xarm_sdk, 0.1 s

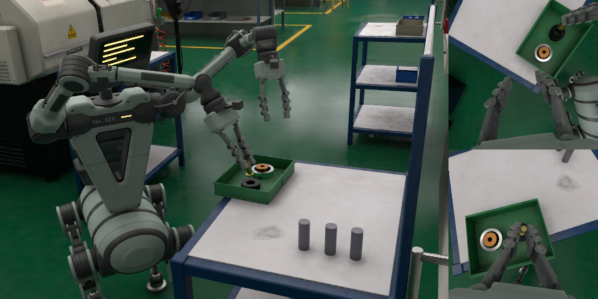R 562 280 92, 47 30 -83, 29 -94 -18, 12. L 434 445 161, 34 -2 -94, -6 -100 0, 54. Camera 1700 -245 659, -85 35 -39, 39 92 -5
right.set_servo_cartesian([562.2, 279.5, 91.7, -167.9, -32.0, 10.5])
right.set_gripper_position(90)
left.set_servo_cartesian([433.7, 445.1, 161.2, 179.9, -20.2, -3.4])
left.set_gripper_position(395)

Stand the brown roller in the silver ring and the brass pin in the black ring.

right.set_servo_cartesian([559.4, 281.1, 80.7, -167.5, -31.7, 10.2])
right.set_gripper_position(1)
left.set_servo_cartesian([433.8, 444.9, 161.4, 179.9, -20.2, -3.4])
